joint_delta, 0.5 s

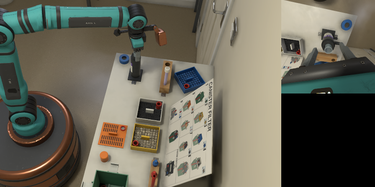R joints 2 2 96 0 82 -2, 678 -25 176, 0 0 -100, 0 100 0, 72. Camera 424 -1009 1294, 16 55 -82, 97 -24 3

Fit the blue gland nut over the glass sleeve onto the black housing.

R478491473498533397500
